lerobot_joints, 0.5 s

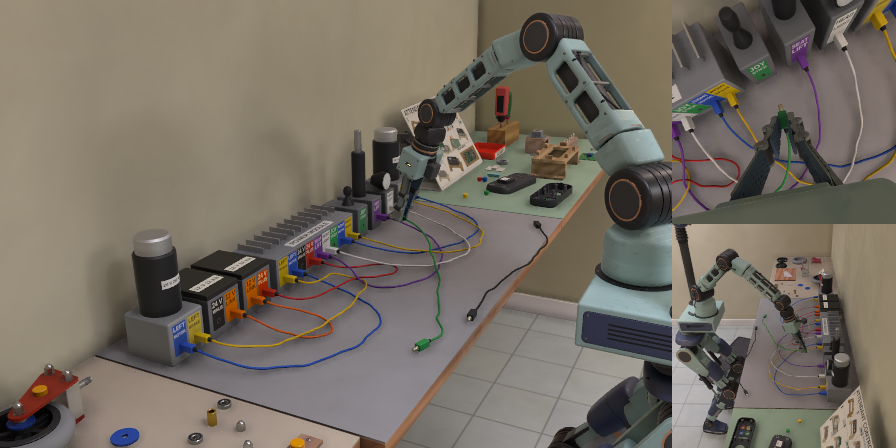R joints 36 42 12 85 -4 32 -14, 631 -287 86, 36 -8 -93, -20 -98 0, 12. Torso joints 308. Base. Camera -121 1290 661, 49 -81 -33, -86 -50 -3
{"j1.pos": 36.2, "j2.pos": 42.3, "j3.pos": 12.3, "j4.pos": 85.1, "j5.pos": -4.1, "j6.pos": 32.3, "j7.pos": -13.8, "grip.pos": 9, "t1.pos": 307.8, "forward.pos": 0.0, "left.pos": 0.0, "turn_left.pos": 0.0}

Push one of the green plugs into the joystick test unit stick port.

{"j1.pos": 38.0, "j2.pos": 54.3, "j3.pos": 18.0, "j4.pos": 69.6, "j5.pos": -5.7, "j6.pos": 37.6, "j7.pos": -26.8, "grip.pos": 0, "t1.pos": 307.9, "forward.pos": 0.1, "left.pos": -0.2, "turn_left.pos": 0.0}
